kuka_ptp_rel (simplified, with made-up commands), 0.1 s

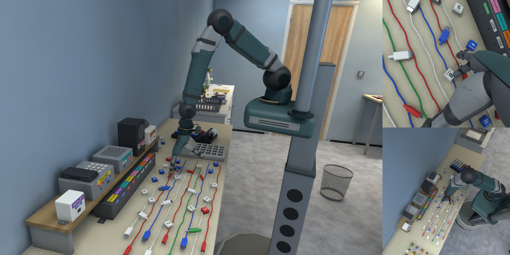R joints -39 48 120 8 0, 339 244 884, -42 -34 -84, 66 52 -54, 96, tips 20 -13 123, 26 139 102, 4 113 124. Torso joints 776. Base. Camera -61 1110 1373, 40 -86 -32, -90 -43 5

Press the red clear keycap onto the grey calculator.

; hold
